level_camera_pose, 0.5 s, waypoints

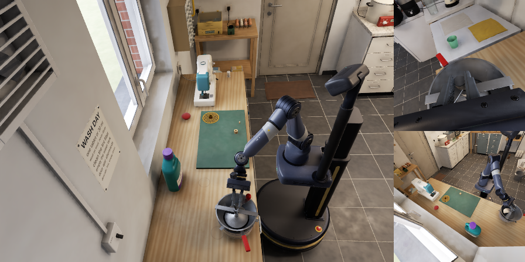R 71 1163 651, -20 57 -80, -97 0 25, 21. Base. Camera 1371, -7 70 71, 99 10 0
R518791413480557420403500525021 B500500500

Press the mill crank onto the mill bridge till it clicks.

R518796413480557420403500525000
